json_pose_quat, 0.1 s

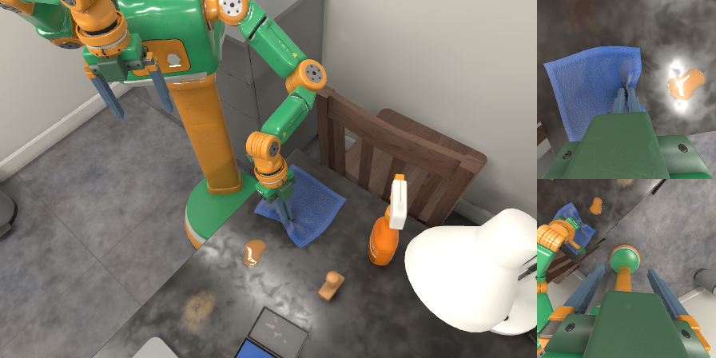R 329 9 1109, 0 0 -100, 0 -100 0, 80. L 403 247 777, 20 14 -97, 62 -79 1, 5. Camera 825 238 1576, -56 -3 -83, 8 99 -8
{"right": {"position": [0.329, 0.009, 1.109], "rotation": [0.000, 1.000, 0.000, 0.000], "gripper": 0.080}, "left": {"position": [0.403, 0.247, 0.777], "rotation": [0.034, -0.937, -0.326, -0.120], "gripper": 0.005}}

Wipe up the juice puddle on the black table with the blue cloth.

{"right": {"position": [0.329, 0.010, 1.109]}, "left": {"position": [0.409, 0.236, 0.775], "rotation": [0.003, -0.937, -0.325, -0.130], "gripper": 0.004}}
